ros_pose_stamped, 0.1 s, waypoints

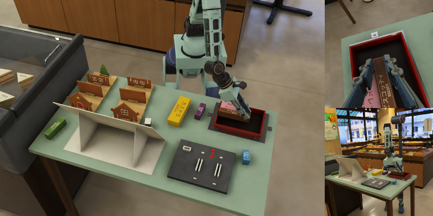R 462 194 75, 21 57 -79, 93 -36 -1, 26. Base. Camera 1454 -210 1180, -68 1 -73, 3 100 -1
pose: {position: {x: 0.4619, y: 0.1937, z: 0.0748}, orientation: {x: -0.781, y: -0.535, z: -0.264, w: 0.186}}
gripper: {position: 0.0259}
base: {forward: 0.0000, left: 0.0000, turn_left: 0.000}

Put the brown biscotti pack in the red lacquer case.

pose: {position: {x: 0.4608, y: 0.1929, z: 0.0610}, orientation: {x: -0.781, y: -0.531, z: -0.270, w: 0.187}}
gripper: {position: 0.0164}
base: {forward: -0.0003, left: 0.0001, turn_left: 0.000}
